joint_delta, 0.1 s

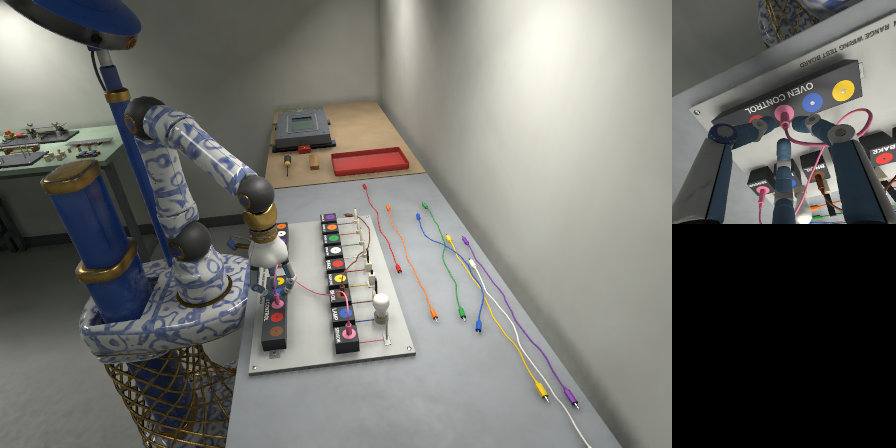R joints 27 -6 -12 125 -1 61 -75, 293 -197 94, 0 0 -100, 80 60 0, 23, tips 0 -20 147, 17 10 146, -17 10 147. Torso joints 432. Base. Camera 412 -934 702, 4 85 -52, 99 -9 -7

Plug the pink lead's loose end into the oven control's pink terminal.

R500498500502501500499494t500504500i497498500m503498500 B500500500
